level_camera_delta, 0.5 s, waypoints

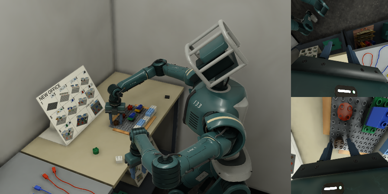R -161 1076 1472, 0 100 1, 100 0 -5, 46. L -22 996 985, 0 100 0, -81 0 -59, 46. Base. Camera 1103, 0 52 85, 100 -1 0

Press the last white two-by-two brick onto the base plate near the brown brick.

R509457419500502500500 L500500500 B500501500
